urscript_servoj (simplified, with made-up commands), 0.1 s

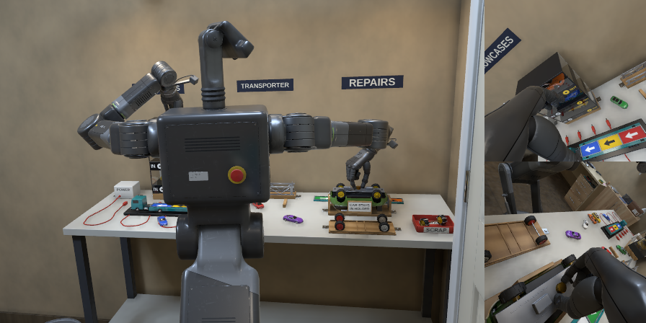R joints 75 53 -82 38 117 -103 -126, 451 -481 104, 0 0 -100, -37 93 0, 9, tips 15 29 124, 15 64 125, 7 43 74, -10 40 66, -22 39 59. L joints 83 43 -49 112 63 -107 53, 475 194 365, 0 0 -100, -100 0 0, 96, tips 15 12 123, 21 -106 124, 4 -106 125, -13 -107 122, -28 -104 102. Torso joints 327. Base. Camera -1241 -144 669, 96 6 -26, 5 -100 -5
right: servoj([1.3153, 0.9303, -1.4229, 0.6702, 2.0428, -1.7892, -2.2044])
right: rq_move(230)
right: set_thumb([0.015, 0.029, 0.124])
right: set_index([0.015, 0.064, 0.125])
right: set_middle([0.007, 0.043, 0.074])
right: set_ring([-0.010, 0.040, 0.066])
right: set_little([-0.022, 0.039, 0.059])
left: servoj([1.4520, 0.7471, -0.8616, 1.9527, 1.0920, -1.8605, 0.9337])
left: rq_move(0)
left: set_thumb([0.015, 0.012, 0.123])
left: set_index([0.021, -0.106, 0.124])
left: set_middle([0.004, -0.106, 0.125])
left: set_ring([-0.013, -0.107, 0.122])
left: set_little([-0.028, -0.104, 0.102])
set_torso([0.327])
set_base([0.000, 0.000, 0.0000])

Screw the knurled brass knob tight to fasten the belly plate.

right: servoj([1.3049, 0.9527, -1.4086, 0.6970, 2.0607, -1.7588, -2.1446])
right: rq_move(244)
right: set_thumb([0.015, 0.033, 0.124])
right: set_index([0.015, 0.059, 0.125])
right: set_middle([0.007, 0.044, 0.074])
right: set_little([-0.021, 0.039, 0.059])
